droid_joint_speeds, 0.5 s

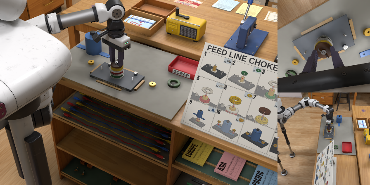R joints -62 94 81 100 84 98 147, 739 100 97, 0 -1 -100, 11 99 -1, 34. Torso joints 475. Base. Camera -223 -704 929, 64 46 -62, 59 -80 2

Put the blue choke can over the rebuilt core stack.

[0.00, 0.19, -0.05, -0.12, -0.18, 0.04, -0.62, 0.63, 0.002, 0.000, 0.000, 0.000]
